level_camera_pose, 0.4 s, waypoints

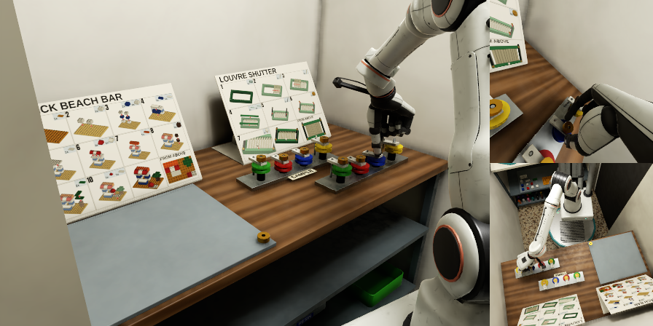R 399 431 1066, 0 100 0, 66 0 75, 12, tips 11 43 177, 33 90 178, 9 63 99, -14 59 88, -31 58 80. Base. Camera 1330, 0 41 91, 100 1 0
R600608517500600500566500575012t500500500i500500500m500500500r500500500l500500500 B500500500

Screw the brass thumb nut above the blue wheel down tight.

R600608517500600500566500575001t499516499i503484498
